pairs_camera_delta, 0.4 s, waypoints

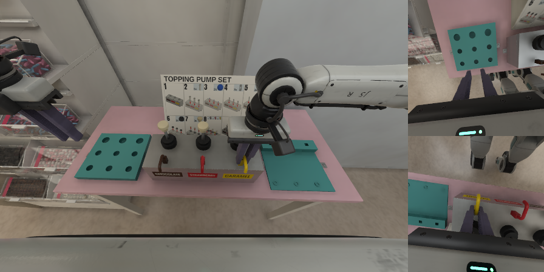R 121 73 428, 0 62 79, -100 -2 2, 13. L -384 -1 390, 0 61 79, 100 2 -2, 28. Base. Head 0 52. Camera 514, 0 -61 -79

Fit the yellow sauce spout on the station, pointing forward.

R: position x=+0 y=+6 z=+7 rotation rx=+0.1 ry=+0.0 rz=+0.0 grip=+23 | L: rotation rx=+0.1 ry=-0.4 rz=+0.0 | base forward=-1 left=+0 turn_left=+0.0 | head pan=+0.9 tilt=-0.2
